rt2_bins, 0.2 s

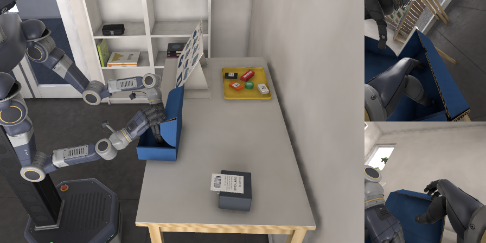R 557 -107 988, 79 54 -29, 38 -7 92, 71, tips 15 3 124, 21 90 125, 4 87 125, -13 78 121, -29 82 111. L 559 -22 816, 23 -6 -97, 14 99 -3, 96, tips 15 11 122, 22 -100 126, 4 -106 125, -13 -107 122, -28 -104 102. Base. Camera 600 -1073 1768, 4 76 -65, 99 -10 -5

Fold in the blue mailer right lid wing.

0 127 128 129 128 128 128 62 128 128 128 128 128 128 128 129 128 128 127 128 127 130 128 128 128 128 128 128 128 30 128 128 128 128 128 128 128 128 128 128 128 128 128 128 128 128 128 128
